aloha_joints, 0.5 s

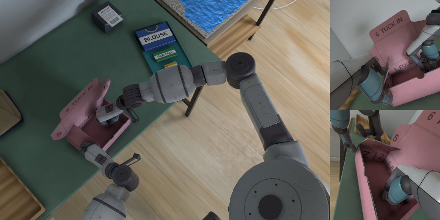R joints 108 35 -104 91 77 -35 9, 774 -13 22, 0 1 -100, 60 80 1, 0, tips 18 51 152, 25 62 154, 9 56 79. L joints 77 48 -75 125 -3 -84 90, 700 143 89, 44 3 -90, -87 -22 -44, 43, tips 22 -14 153, 21 -102 154, 9 -55 93. Torso joints 450. Base. Camera 312 320 1509, 20 -35 -91, -71 -70 11
[1.337, 0.845, -1.316, 2.185, -0.046, -1.472, 1.575, 0.36, 0.022, -0.014, 0.153, 0.021, -0.102, 0.154, 0.009, -0.055, 0.093, 1.882, 0.611, -1.811, 1.595, 1.350, -0.602, 0.149, 0.00, 0.018, 0.051, 0.152, 0.025, 0.062, 0.154, 0.009, 0.056, 0.079, 0.450, 0.000, 0.000, 0.000]

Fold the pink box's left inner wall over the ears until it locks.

[1.584, 0.830, -1.416, 2.015, 0.583, -1.237, 1.010, 0.36, 0.022, -0.015, 0.153, 0.022, -0.101, 0.155, 0.009, -0.055, 0.094, 1.866, 0.603, -1.820, 1.577, 1.348, -0.597, 0.138, 0.00, 0.025, 0.078, 0.140, 0.031, 0.035, 0.141, 0.009, 0.056, 0.079, 0.448, 0.000, 0.000, 0.000]
